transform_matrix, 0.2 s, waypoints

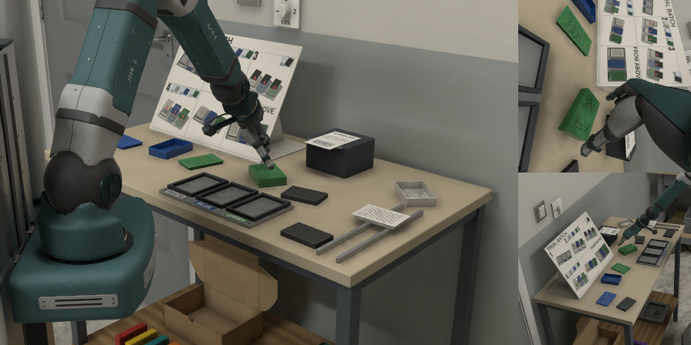R 384 474 58, 47 -1 -88, 2 100 0, 68, tips 15 -9 124, 15 103 124, 6 44 74. Base. Camera 248 -1015 581, 7 93 -35, 100 -8 0
matrix: -0.882 0.022 0.471 0.384 0.020 1.000 -0.009 0.474 -0.471 0.001 -0.882 0.058; gripper: 0.068; thumb: 0.015 -0.009 0.124; index: 0.015 0.103 0.124; middle: 0.006 0.044 0.074
base: 0.000 0.000 0.000

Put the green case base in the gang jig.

matrix: -0.920 0.135 0.367 0.384 0.126 0.991 -0.049 0.470 -0.370 0.001 -0.929 0.059; gripper: 0.065; thumb: 0.015 -0.008 0.124; index: 0.015 0.101 0.124
